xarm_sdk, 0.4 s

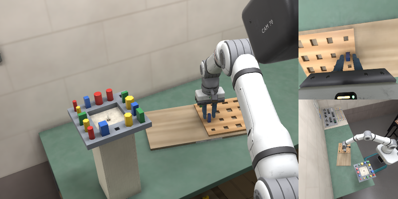R 663 -310 837, 1 0 -100, 42 91 0, 27. Camera -229 483 1738, 72 -41 -56, -54 -84 -7
arm.set_servo_cartesian([663.3, -309.7, 836.5, 180.0, 0.3, 155.2])
arm.set_gripper_position(209)

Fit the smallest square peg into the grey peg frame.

arm.set_servo_cartesian([663.4, -309.7, 836.4, 180.0, 0.3, 155.2])
arm.set_gripper_position(46)
